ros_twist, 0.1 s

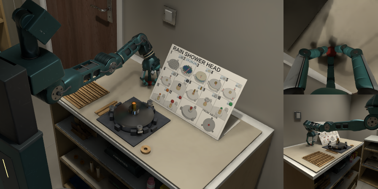R 691 -86 28, 0 0 -100, -14 99 0, 22, tips 0 -18 151, 18 10 152, -17 10 151. Base. Camera -667 -927 1171, 66 43 -61, 57 -82 3

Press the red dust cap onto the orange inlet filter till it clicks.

twist: {linear: {x: 0.000, y: 0.000, z: 0.018}, angular: {x: 0.00, y: 0.00, z: 0.00}}
gripper: {position: 0.007}
thumb: {thumb_x: 0.000, thumb_y: 0.000, thumb_z: 0.000}
index: {index_x: 0.000, index_y: 0.000, index_z: 0.000}
middle: {middle_x: 0.000, middle_y: 0.000, middle_z: 0.000}
cmd_vel: {linear: {x: 0.000, y: 0.000}, angular: {z: 0.00}}
